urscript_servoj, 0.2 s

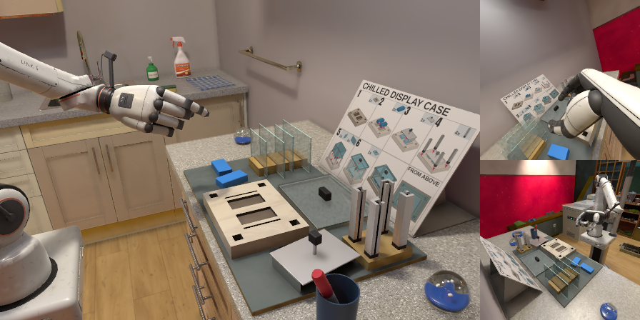R joints -49 -19 141 -111 88 156, 518 124 1162, 89 9 -45, 22 -95 24, 38, tips 21 24 177, 22 106 178, 9 61 105, -14 57 93, -31 55 84. Torso joints 483. Base. Camera 333 -742 1430, 29 86 -42, 94 -35 -6
servoj([-0.8472, -0.3246, 2.4641, -1.9352, 1.5372, 2.7314])
rq_move(183)
set_thumb([0.021, 0.024, 0.177])
set_index([0.022, 0.106, 0.178])
set_middle([0.009, 0.061, 0.105])
set_ring([-0.014, 0.057, 0.093])
set_little([-0.031, 0.055, 0.084])
set_torso([0.483])
set_base([0.000, 0.000, 0.0000])

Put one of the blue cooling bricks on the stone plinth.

servoj([-0.7832, -0.3777, 2.4754, -1.8964, 1.3163, 2.6780])
rq_move(195)
set_thumb([0.021, 0.025, 0.177])
set_index([0.022, 0.105, 0.178])
set_middle([0.009, 0.061, 0.104])
set_little([-0.030, 0.055, 0.083])
set_base([0.000, 0.000, -0.0001])
